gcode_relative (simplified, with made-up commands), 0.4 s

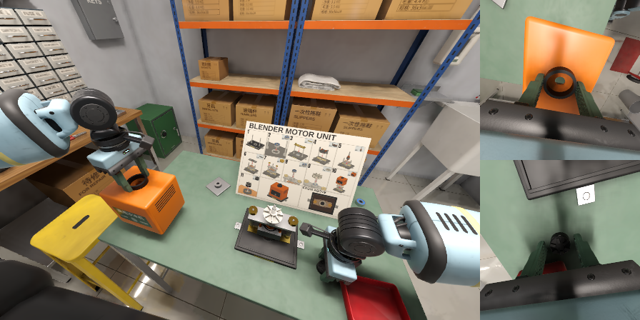R 387 -187 819, 0 0 -100, 100 -10 0, 48. L 438 373 1005, -1 0 -100, -99 11 1, 54. Base. Head 12 40. Camera 187 18 1344, 75 15 -64, 20 -98 0

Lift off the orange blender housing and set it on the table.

T2 G91 G1 X-0.6 Y13.4 Z-33.6 A0.0 B0.0 C0.0 S43.5
